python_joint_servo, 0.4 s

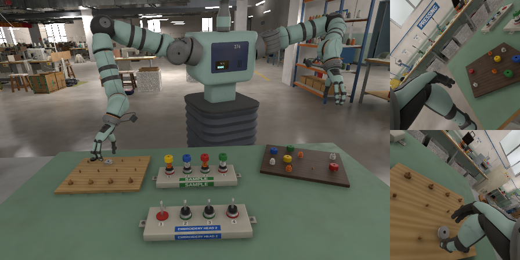R joints -2 115 -60 120 20 -43 153, 227 -588 50, 1 0 -100, 58 -81 0, 47, tips 13 10 104, 20 69 105, 5 69 105. L joints 90 92 -97 130 75 -48 65, 426 259 206, 0 0 -100, -94 34 0, 81, tips 13 10 103, 18 -89 104, 3 -90 105. Torso joints 320. Base. Camera 1086 -541 457, -87 31 -37, 35 94 -3
right.servo_j([-0.030, 2.006, -1.039, 2.087, 0.345, -0.747, 2.671])
right.gripper.move(0.047)
right.move_thumb(0.013, 0.010, 0.104)
right.move_index(0.020, 0.069, 0.105)
right.move_middle(0.005, 0.069, 0.105)
left.servo_j([1.575, 1.604, -1.685, 2.270, 1.315, -0.846, 1.142])
left.gripper.move(0.081)
left.move_thumb(0.013, 0.010, 0.103)
left.move_index(0.018, -0.089, 0.104)
left.move_middle(0.003, -0.090, 0.105)
torso.move(0.320)
base.move(0.000, 0.000, 0.000)

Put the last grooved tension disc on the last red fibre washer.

right.servo_j([-0.033, 2.004, -1.042, 2.085, 0.340, -0.748, 2.674])
left.servo_j([1.576, 1.605, -1.685, 2.271, 1.314, -0.847, 1.143])
